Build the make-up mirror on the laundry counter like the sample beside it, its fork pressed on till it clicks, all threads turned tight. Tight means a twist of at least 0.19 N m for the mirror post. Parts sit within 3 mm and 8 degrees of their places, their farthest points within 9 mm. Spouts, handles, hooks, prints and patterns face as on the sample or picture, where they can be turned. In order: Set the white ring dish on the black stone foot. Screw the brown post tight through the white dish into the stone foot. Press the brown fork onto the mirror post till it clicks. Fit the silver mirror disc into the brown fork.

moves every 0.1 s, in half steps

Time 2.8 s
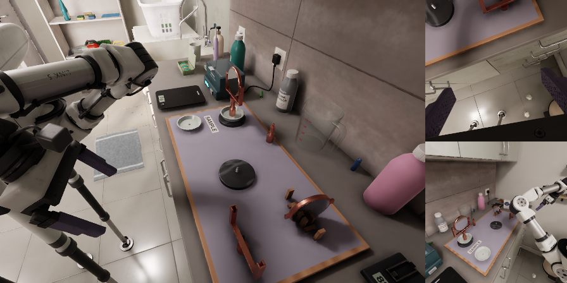C542 R448579303548587510520500402110e445551381

hold
R503504516
R506512538501498497500
R518520570
R529526598501498496500
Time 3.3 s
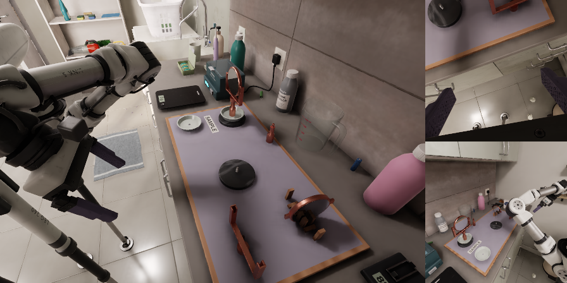C542 R450582313549586511521500402110e445553388

R539530616501496496500
R541532621503496495500e470528629
R539532620503496495500e452522631
R536532619503496495500e434520628
R534532617503496495500e430528621
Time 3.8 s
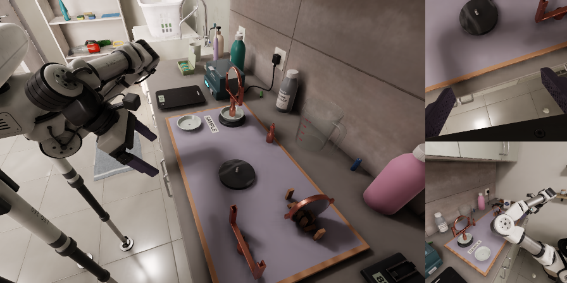C542 R459589341553584513524500403110e437561421

R532534618503496495500e415528615
R529532617501496496500e408532607
R525532616501496496500e405542598
R522530613501496496500e398538587
R518532614503496495500e397546577
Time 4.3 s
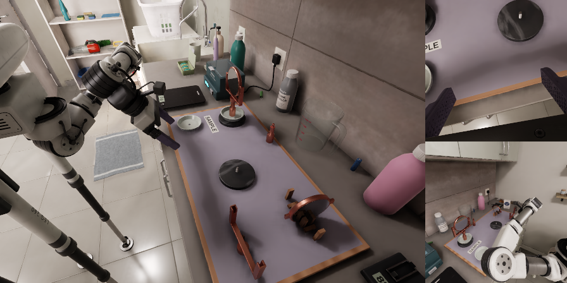C542 R466599374556581516527500404110e413570447

R515532613503496495500
R513532611501496496500e393554558
R511532612500496494500e383546546
R506530611502496493500e386552539
R504532610502496493500
